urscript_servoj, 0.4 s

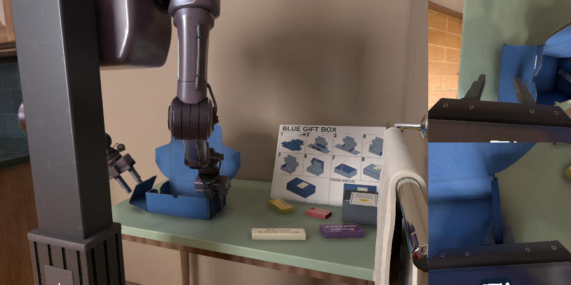R joints -14 2 -24 80 17 -39 7, 414 -111 806, 47 1 -88, 3 -100 1, 9. L joints -10 2 24 81 -61 -47 38, 387 219 844, 27 -44 -85, 3 -88 47, 56. Torso joints 945. Base. Camera -649 -576 1226, 90 40 -17, 40 -92 -3
servoj([-0.2368, 0.0415, -0.4128, 1.3996, 0.3002, -0.6807, 0.1220]) # right
rq_move(234) # right
servoj([-0.1800, 0.0331, 0.4112, 1.4075, -1.0729, -0.8234, 0.6659]) # left
rq_move(125) # left
set_torso([0.945])
set_base([0.000, 0.000, 0.0000])

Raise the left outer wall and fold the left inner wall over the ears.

servoj([-0.2299, 0.0373, -0.4109, 1.3727, 0.2934, -0.6632, 0.1284]) # right
rq_move(241) # right
servoj([-0.2794, -0.0781, 0.2514, 1.5698, -0.8410, -0.8370, 0.6097]) # left
rq_move(112) # left
set_base([0.000, 0.000, -0.0001])
